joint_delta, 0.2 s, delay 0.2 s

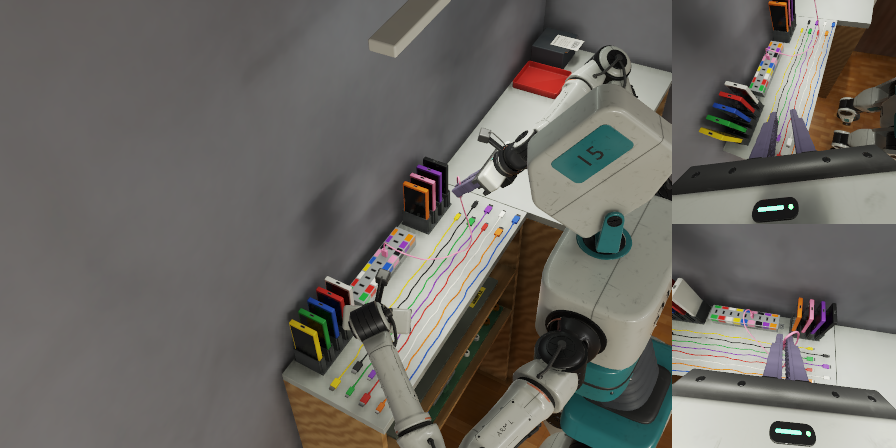R joints 128 45 -102 134 -100 81 89, 451 -150 246, 64 0 -77, 0 -100 0, 6. L joints 87 81 -66 116 -63 75 -29, 423 248 228, 26 -56 -78, -91 -41 -1, 24. Torso joints 352. Base. Camera -139 1036 1544, 44 -53 -72, -83 -55 -11

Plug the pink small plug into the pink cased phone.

R478601460412469446323494 L524482506505460548556500 B500500500
